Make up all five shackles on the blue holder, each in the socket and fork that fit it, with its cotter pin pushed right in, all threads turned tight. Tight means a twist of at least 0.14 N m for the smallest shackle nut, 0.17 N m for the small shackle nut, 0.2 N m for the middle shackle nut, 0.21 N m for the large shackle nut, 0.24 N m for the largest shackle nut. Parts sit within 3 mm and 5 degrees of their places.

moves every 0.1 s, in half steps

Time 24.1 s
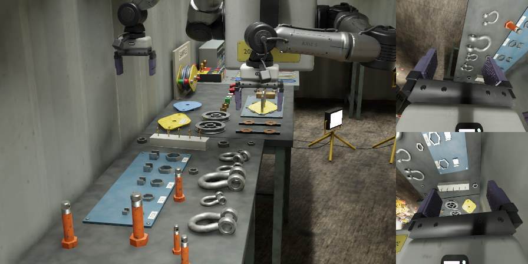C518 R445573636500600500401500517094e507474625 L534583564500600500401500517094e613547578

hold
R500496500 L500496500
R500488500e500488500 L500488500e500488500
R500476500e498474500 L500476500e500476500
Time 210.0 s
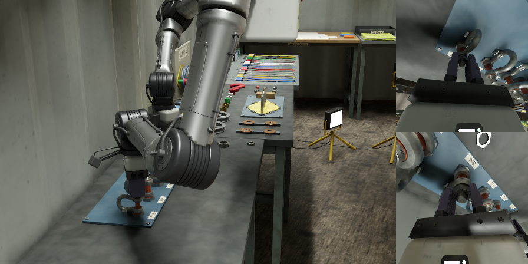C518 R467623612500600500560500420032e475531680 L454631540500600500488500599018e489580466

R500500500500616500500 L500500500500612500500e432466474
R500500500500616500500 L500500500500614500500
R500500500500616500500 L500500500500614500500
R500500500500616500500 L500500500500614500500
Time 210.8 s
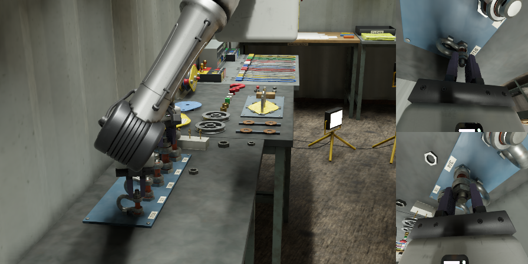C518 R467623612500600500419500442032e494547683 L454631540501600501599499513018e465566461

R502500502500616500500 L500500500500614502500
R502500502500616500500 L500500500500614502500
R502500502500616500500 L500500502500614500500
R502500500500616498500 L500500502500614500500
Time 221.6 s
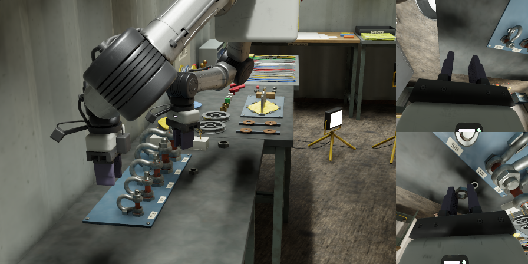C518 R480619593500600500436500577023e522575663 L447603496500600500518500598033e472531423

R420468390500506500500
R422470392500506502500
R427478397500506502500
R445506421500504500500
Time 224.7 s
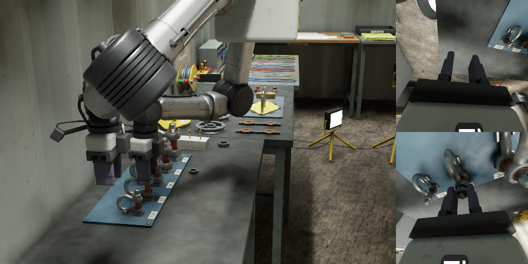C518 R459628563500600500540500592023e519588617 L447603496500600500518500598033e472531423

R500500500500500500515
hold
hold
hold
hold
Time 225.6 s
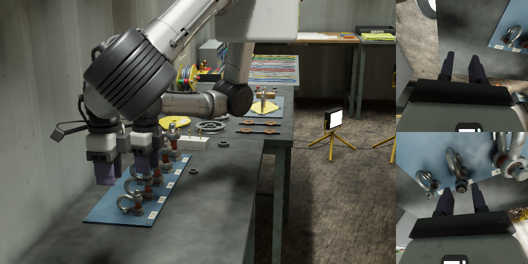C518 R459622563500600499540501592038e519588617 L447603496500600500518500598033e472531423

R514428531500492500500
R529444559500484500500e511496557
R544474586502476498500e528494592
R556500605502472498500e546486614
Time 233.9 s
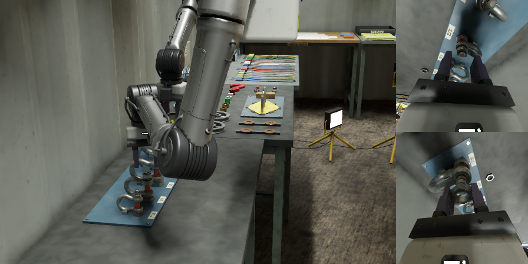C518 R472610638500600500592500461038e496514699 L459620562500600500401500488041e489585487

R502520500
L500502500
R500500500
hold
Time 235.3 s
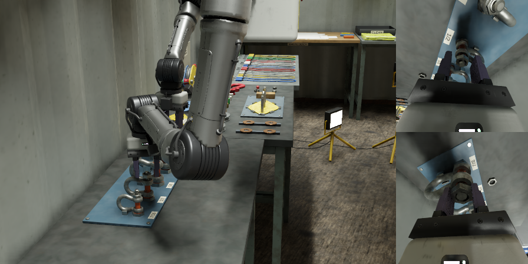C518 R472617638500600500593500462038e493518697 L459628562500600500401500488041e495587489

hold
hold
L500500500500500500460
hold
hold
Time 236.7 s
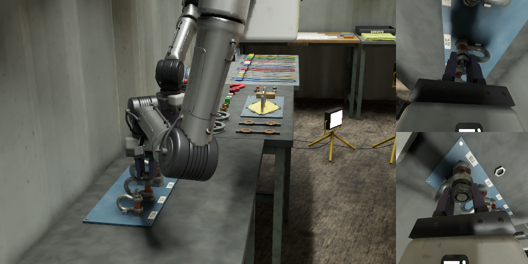C518 R472617638500600500567500426038e497521698 L459628562500600500405500533023e487584486

R500502502500620500500 L500500500500618500500
R500502502500620500500 L500500500500618500500e426466481
R500502502500620500500 L500500500500618500500
R500502502500620500500 L500500500500620500500
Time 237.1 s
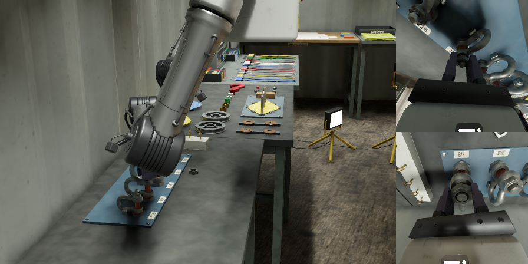C518 R472618638500600500487500401038e503526699 L459628562500600500464500593023e471578482

R500502502500620500500 L502500500500620500500e431462496
R500502502500620500500 L502500500500618500500
R500502502500620500500 L502500500500618500500
R500502502500620500500e516514499 L502500500500620500500e441458508
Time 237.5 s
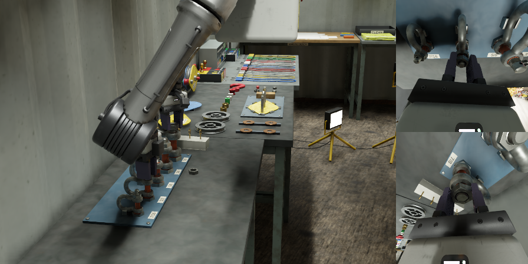C518 R472618638500600500415500447038e509531699 L459628562499600500548500588023e458570481

R500502500500620500500 L502500500500620498500
R500502500500620500500 L500500500498618498500
R502502500500620500500 L502500500498618500500e447454520
R502502500500620500500 L502500500500620500500
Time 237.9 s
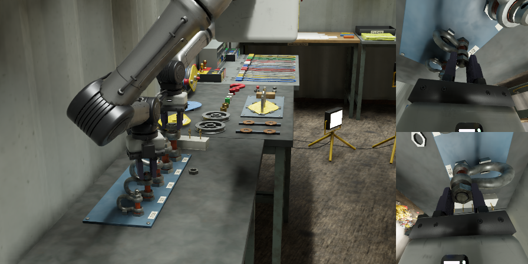C518 R472618638500600500405500531038e513534698 L459628562500600500598500520023e446560485

R500502500500620500500 L502500498500620498500
R500502500500620500500 L502500498500620498500
R500502500500620500500 L502500500498618500500e456450534
R500502500500620500500 L502500500498620500500
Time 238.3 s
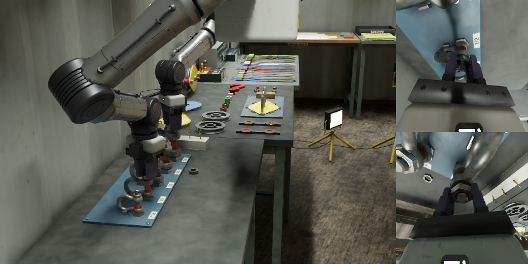C518 R472618638500600500453500588038e517538697 L459629562500600501584500446023e437551490

R500502500500620500500e515514495 L500500500498620500500
R500502500500620500500 L500500498500620500500
R500502500500618500500 L500500498500618500500
R500502500502618500500 L500500498500618500500
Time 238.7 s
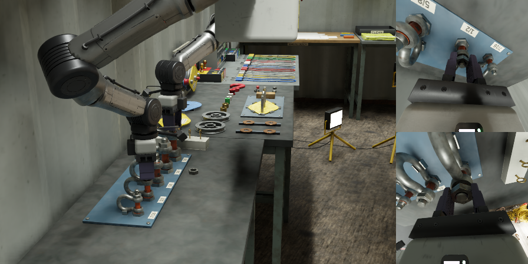C518 R472618638500600499547500588038e521541696 L459629562500600500502500400023e430540499

R500502500502620500500 L500500500498620500500e474444558
R500502500500620500500 L500500500498620500500
R500502500500618500500e518520489 L500500500498618500500e487460544
R500502500502614500500 L500500498500612500500e494482521
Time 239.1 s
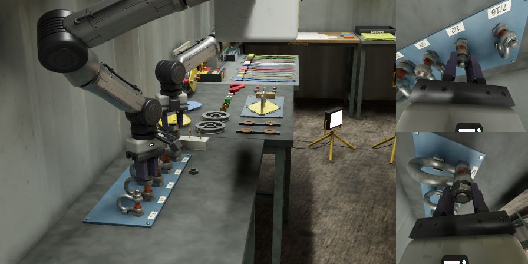C518 R472618638500600499595500531038e526546694 L459629562500600500432500426023e425530510

R500502500502600500500 L502500498500600500500e502506492
R500500500500582500500 L502500500500582500500e508524473
R500500500500550500500 L502500500498550500500e507522475
R500500500502520500500
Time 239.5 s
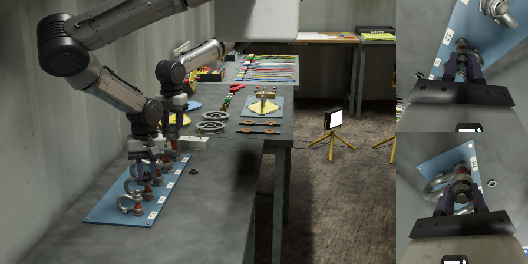C518 R472618638500600500593500463038e529549692 L459629562499600500401499487023e426533507

hold
L500500500500500498500
hold
hold
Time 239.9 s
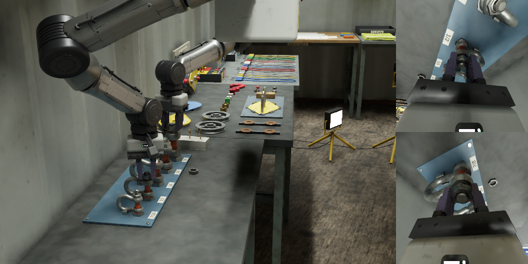C518 R472618638500600500592500462038e529549692 L459629562500600500401500488023e426533506

R500502500500500500513 L502500500500500500511
hold
hold
hold
R500500500
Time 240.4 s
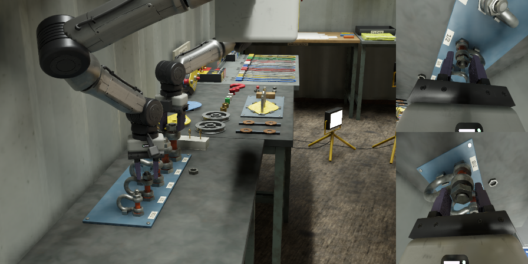C518 R472618638500600500592500462051e529549692 L459629562500600500401500488034e426533507

hold
R500500500500496500500 L498498500500496500500
R500500500500466500500 L500498500500466500500e514532462
R500498500500432500500 L500496500500432500500
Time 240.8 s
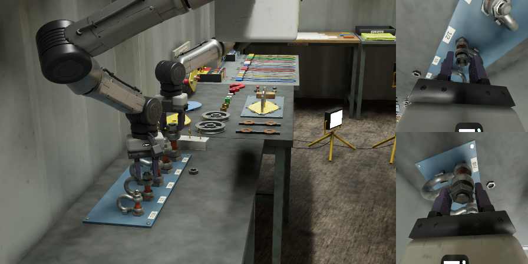C518 R472618638500600500597500477051e529549692 L459628562500600500404500472034e427535504

R500500500500404500500 L503500496500404500500
R500500500500388500500 L498498502500390500500
R500500500500382500500 L500500500500382500500
R502500500500382500500e475476513 L500502500500380500500
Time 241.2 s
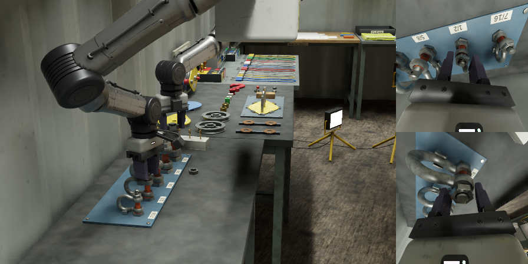C518 R472618638500600500584500555051e525545694 L459628562500600500454500411034e433545494

R500500500500382500500 L500502498500380500500
R500498500500380500500 L500500500500382502500
R500498500500380500500 L502500500500382502500
R500500502500380500500 L502500500500380500500
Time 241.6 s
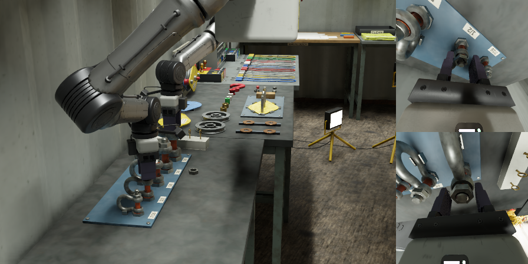C518 R472618638500600500512500599051e520540696 L459628562500600500538500408034e442556487

R500500500500380500500 L500500500500380500500
R500500500500380500500e474480505 L500500500500382500500
R500500500500382500500 L500502500500382500500
R500500500500382500500 L500500502500380500500
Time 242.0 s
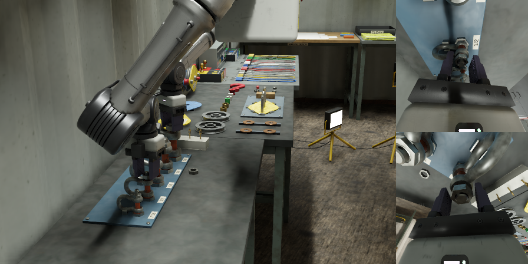C518 R472618638500600500432500573051e515536698 L459628562501600500595499470034e453566482

R502500500500380498500 L500500500500380500500
R500500500500380500500 L502500500500382502500
R498500500500382500500 L500500500500384502500
R500500500500386500500e475480503 L500500502500386500500e551530502
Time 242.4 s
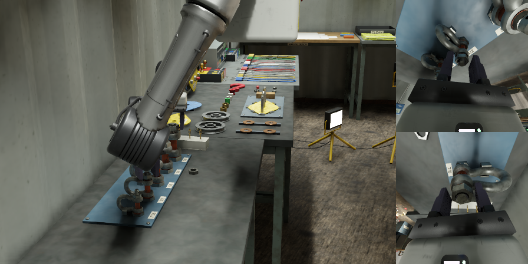C518 R472618638500600500400500506051e512533698 L459628562500600500590500544034e466575481

R500498500500384500500 L500502500500384500500
R498498502500382500500 L500500500500382502500
R502500500500380500500 L504502501500382500500e567532514
R500500500500382500500 L500500502500382500500
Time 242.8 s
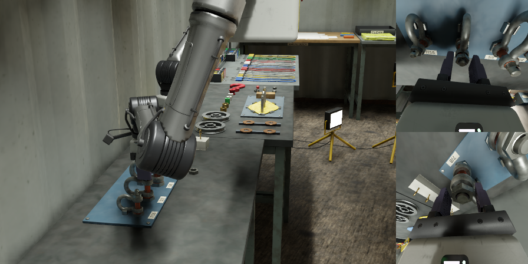C518 R472618638500600500439500421051e507529699 L459628562500600500515500599034e478581483

R498498500500380500500 L498500500500380500500
R502500500500380500500 L502500500500380500500
R502500500500380500500e472476498 L500500500500382502500e577522534
R500500500500382500500 L500500502500382502500
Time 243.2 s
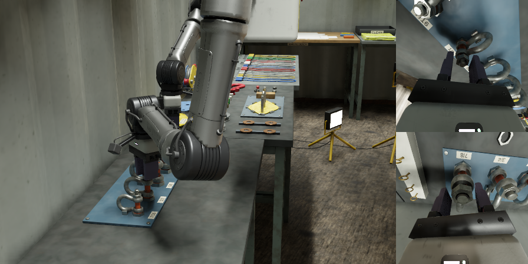C518 R472618638500600500521500402051e502525698 L459628562500600500434500575034e495587489

R498500500500382500500 L500500500500382500500
R502500500500382500500 L502500500500382500500
R500498500500394500500 L500502500500396500500
R498498500500414500460 L500504502500414502466
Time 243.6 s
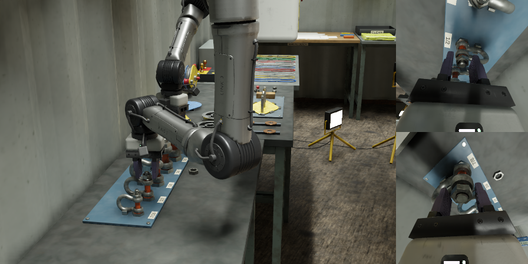C518 R472618638500600500585501447051e495521697 L459629562500600500400500504034e512589500

R500500500500446500460 L500502500498446502500
R500500500500478500460
R500500500500496498460 L498500500500498500500
R500500500500500498462
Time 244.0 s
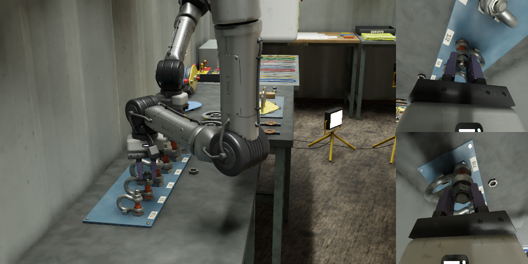C518 R472618638500600500593500462038e493519697 L459629562500600500401500488024e516589505

hold
hold
hold
R500500500500538500500 L500500500500536500500
R500502500500576500500 L500500500500574500500
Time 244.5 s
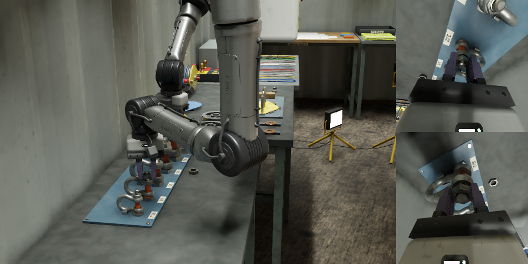C518 R472618638500600500589500454038e494520697 L459629562500600500400500497023e515589503

R500502500500600500500 L500500500500600500500e434500444
R500502500500612500500 L500500500500612500500
R498502500500620500500 L500500500500618500500
R498502500500620500500e524518503 L502500500500620500500e418484451
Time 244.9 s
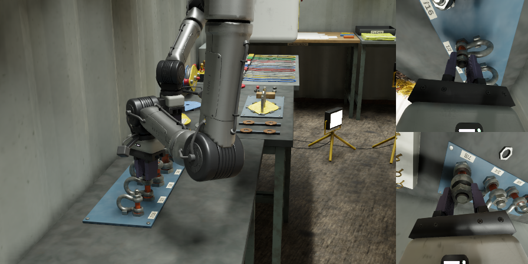C518 R472618638500600500529500404038e501525698 L459629562499600500427500569023e500588492

R498502502500620500500 L502500500500620498500
R498502502500620500500 L502500500500618498500
R500502502500620502500 L502500500500618498500
R500502502502620502500 L502500500500620500500e419468475
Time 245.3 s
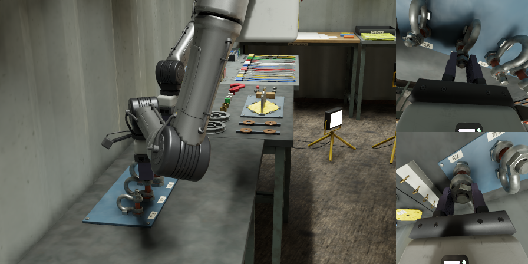C518 R472618638500600500445500416038e506529699 L459629562499600500506500600023e484583484

R500502502502620500500 L502500500500620500500
R498502502500620500500 L502500500498620498500
R500502502500620500500 L502500500498618500500
R500502502502620500500e517516497 L502500500500618500500
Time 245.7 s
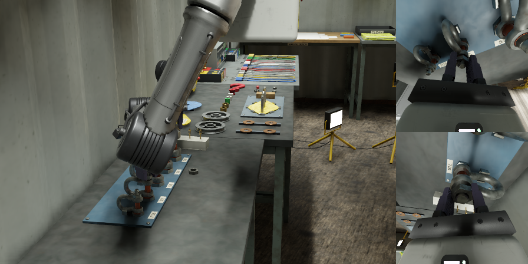C518 R472618638501600499403500477038e511533698 L459629562500600500574500567023e468576481

R500502502502620500500 L502500500500620498500
R502502502502618500500 L502500500498620498500
R502502502502620500500 L502500500498620500500
R502502502502620500500 L502500500500618500500e440454512
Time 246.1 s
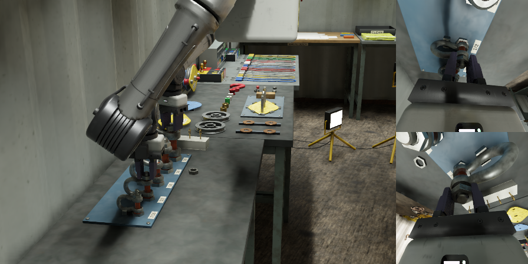C518 R472618638500600499427500568038e515536698 L459629562500600500597500476023e455568482

R502502502500620500500 L502500498500618500500
R502500502500620500500e517514495 L502500500498620500500
R502500500502620500500 L502500500498620500500
R502502500502618500500 L500500500498618498500
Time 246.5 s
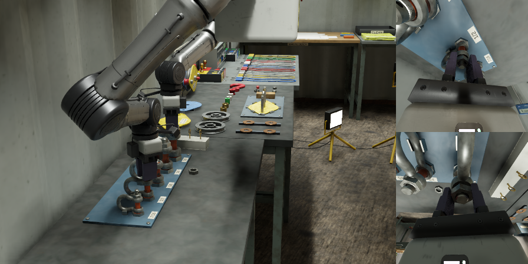C518 R472618638500600500505500600038e519540697 L459629562500600500544500410023e444558486

R502500500500620500500 L500500500500620498500
R502500500500620500500e518516493 L500500500500620500500
R502500500500620500500 L502500500500620500500
R502500500500618500500 L502500500500618500500
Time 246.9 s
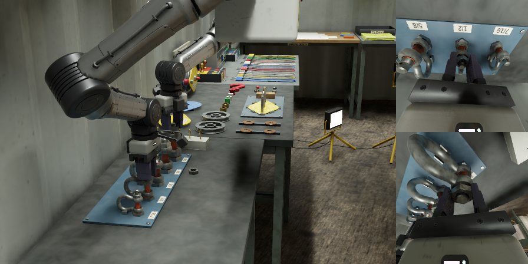C518 R472619638500600500580500560038e523544695 L459629562500600500459500409023e435548492

R502500500500620500500 L502500500500620500500
R500500498500618500500 L500500500500618500500
R500500498500602500500e517518489 L500498500498602500500
R500500500500580500513 L500498500500580500511
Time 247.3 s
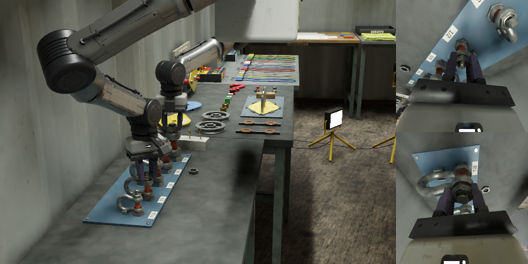C518 R472619638500600500598500482038e528548692 L459629562500600500405500468023e429538501

R500500500500548500500 L500498500500546500500
hold
L502500500500502500500
hold
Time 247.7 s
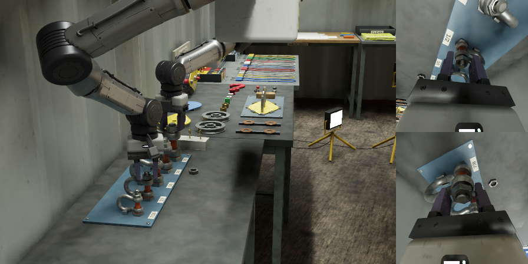C518 R472619638500600500592500462051e529549692 L459629562499600500401500488034e427536503

L500500500
hold
hold
hold
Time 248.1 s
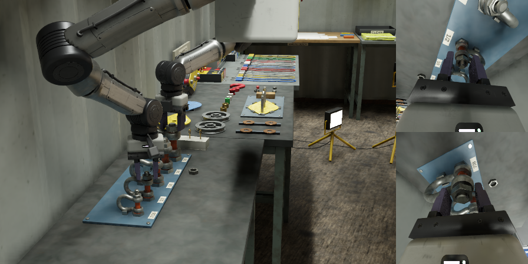C518 R472619638500600500592500462051e529549692 L459629562500600500401500488034e427536503

R500500500500464500500 L500498500500464500500
R500500500500426500500 L500496500500426500500
R500500500500400500500 L502498500500400500500
R500500500500388500500e475476513 L500500500500388500500
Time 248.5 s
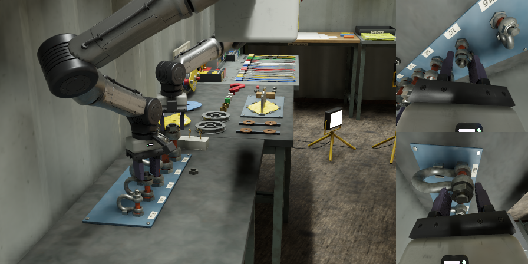C518 R472619638500600500599500516051e527547693 L459628562500600500422500437034e430541498

R500500500500382500500 L500500500500382500500
R500500500500380500500 L500500500500380500500
R500500498500380500500 L500502500500382500500
R500500500500380500500 L500502500500380500500
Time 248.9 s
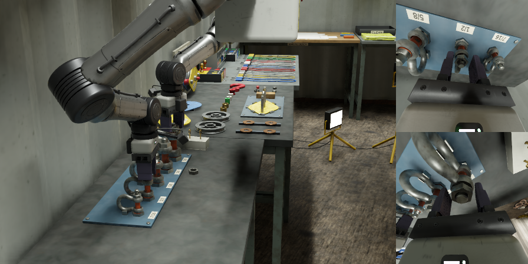C518 R472619638499600500551500586051e522543695 L459629562500600500498500400034e438552490

R500500500500380500500e476478509 L500500500500380500500
R500500502500382498500 L502500500500382500500
R500500500500382500500 L500500500500382500500e545540481
R500500500500380500500 L500502500500380500500
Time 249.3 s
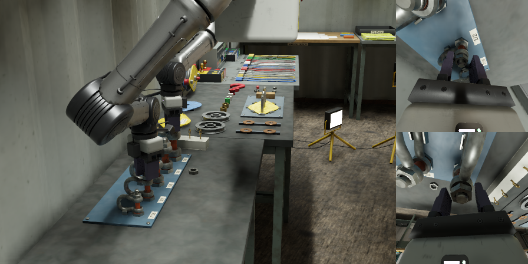C518 R472619638500600500467500594051e517538697 L459628562501600500575499434034e447561484

R500500500500380500500 L500502500500380502500
R500500500500380500500 L502502500500382502500
R502500500500380500500 L500500500500382500500
R500500500500382500500 L500500500500382500500
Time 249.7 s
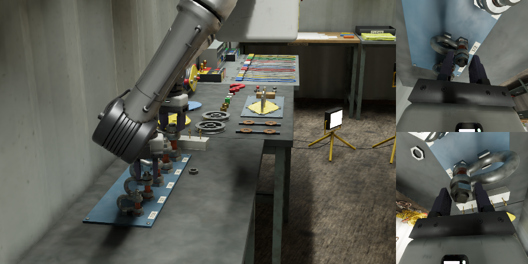C518 R472619638500600500406500535051e514535698 L459629562501600500599499515034e459570481

R498500500500380500500e473480503 L500500502500380500500e557538499
R500500500500380500500 L502500502500380500500
R498498500500380500500 L500500500500380500500
R502500500500382500500 L502500500500382500500
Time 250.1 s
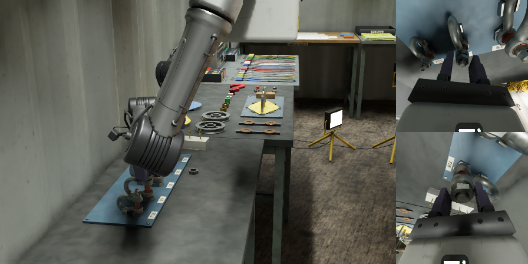C518 R472619638500600500408500460051e509531698 L459629562501600500560499580034e473578482

R500500500500382500500 L500500500500382502500
R500500500500380500500 L500500500500380502500e571528521
R500500500500380500500 L500502500500380500500
R500500500500380500500e468476498 L500500502500382500500
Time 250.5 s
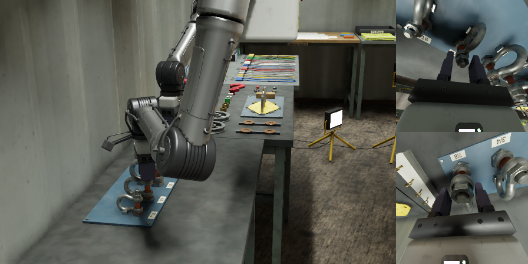C518 R472619638500600500482500402051e504528698 L459629562500600500467500594034e488585486

R500500500500380500500 L500500500500382500500
R498498500500382500500 L500500500500382502500
R500500500500382500500 L500502500498382500500e578512549
R500500500500384500500 L502502502500384500500
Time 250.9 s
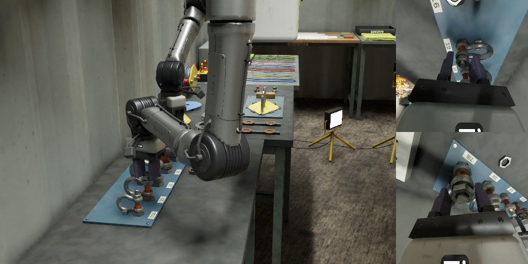C518 R472619638500600500555500417051e498523698 L459629562500600500411500546034e505589495

R500500500500398500500 L500502500500398502500
R500500500500418500460 L502502500500420502466e548500543
R500500500500452500460 L500502500500454500500
R498498500500484500460
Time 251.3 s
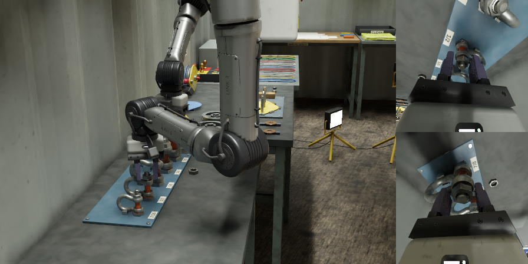C518 R472619638500600500593501462051e493519696 L459629562500600500401500488034e516589504

L500500500500498500500
R500500500500500500460
R500500500500500500461
hold
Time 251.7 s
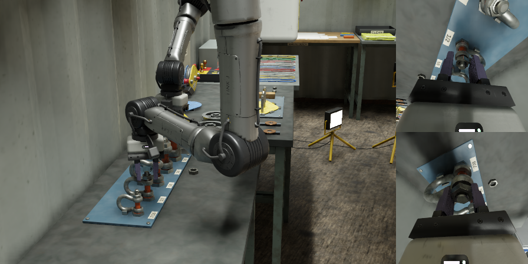C518 R472619638500600500593500462038e493519697 L459629562500600500401500488029e516589504

hold
hold
hold
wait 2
R500500500500536500500 L500500500500536500500
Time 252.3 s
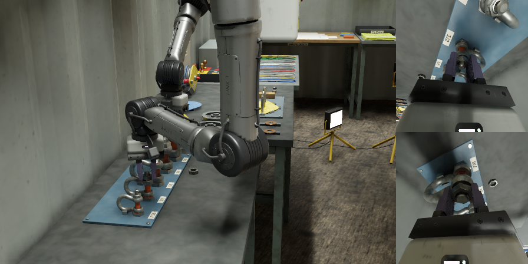C518 R472619638500600500593500462038e493519696 L459629562500600500401500488023e516589504

R500502500500576500500 L500500502500574500500
R500502500500602500500 L500500502500602500500e432498445
R500502500500612500500 L500500502500614500500
R500502500500618500500 L500500500500618500500
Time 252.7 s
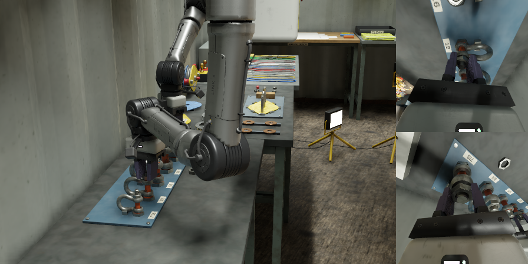C518 R472619638500600500549500413038e499523698 L459629562500600500415500552023e503588494

R500502502500620500500 L502500500500618500500e420484451
R500502502500620500500 L502500500500618500500
R500502502500620500500 L502500500500618498500
R500502502500618500500e520516500 L502500500500618498500
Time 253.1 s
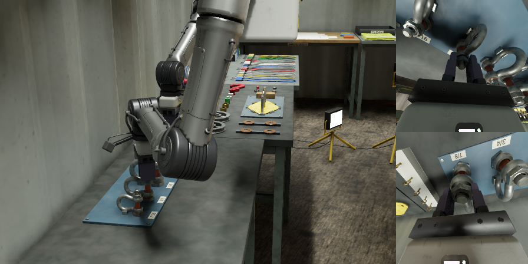C518 R472619638500600500465500406038e505528698 L459629562499600500485500599023e487584486

R500502502500618500500 L502500500500620500500
R500502502502620500500 L502500500500620500500e422466480
R500502502502620500500 L502500500500618500500
R500502502500620500500 L502500500498618498500
